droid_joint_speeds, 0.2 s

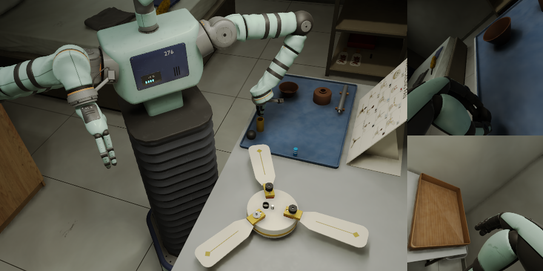R joints 99 79 -64 108 118 -101 85, 471 -239 1336, 0 0 -100, 100 0 0, 81, tips 13 -10 103, 18 89 104, 3 90 105. L joints 20 89 -96 131 76 -78 -115, 7 410 857, 0 0 -100, 95 -32 0, 20, tips 13 -21 104, 18 -54 105, 4 -54 105. Torso joints 372. Base. Camera 1167 -215 1938, -71 21 -67, 37 92 -10

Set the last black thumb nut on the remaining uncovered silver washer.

[0.00, 0.00, 0.00, 0.00, 0.00, 0.00, 0.00, 0.00, 0.000, 0.000, 0.000, 0.000, 0.000, 0.000, 0.000, 0.000, 0.000, 0.09, 0.18, 0.06, 0.06, 0.28, 0.11, -0.06, 0.94, 0.000, 0.000, 0.000, 0.000, 0.000, 0.000, 0.000, 0.000, 0.000, 0.000, 0.000, 0.000, 0.00]
